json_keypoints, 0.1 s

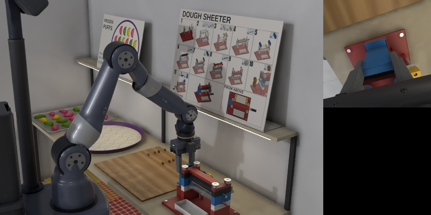R 496 9 933, 0 0 -100, 99 17 0, 47. Base. Camera -227 -1352 1669, 40 87 -31, 91 -42 0
{"arm": {"points": [495.2, 9.4, 1052.5, 462.5, 3.5, 932.4, 528.8, 14.9, 932.6]}, "base": [0.0, 0.0, 0.000]}

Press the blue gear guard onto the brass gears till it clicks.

{"arm": {"points": [496.3, 4.3, 1052.1, 468.1, -0.8, 932.0, 525.3, 9.0, 932.2]}, "base": [0.0, 0.1, 0.000]}
